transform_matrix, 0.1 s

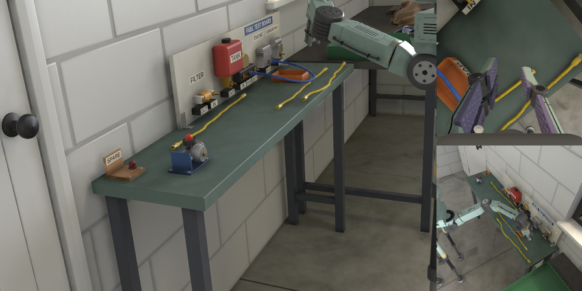R 859 -250 936, 34 -8 -94, -36 -93 -6, 32. Base. Camera -573 1526 1361, 71 -61 -35, -67 -73 -9
matrix: 0.869 -0.363 0.336 0.859 -0.359 -0.930 -0.075 -0.250 0.340 -0.055 -0.939 0.936; gripper: 0.032
base: 0.000 0.000 0.000

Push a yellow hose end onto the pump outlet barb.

matrix: 0.780 -0.564 0.270 0.845 -0.555 -0.824 -0.116 -0.289 0.288 -0.059 -0.956 0.928
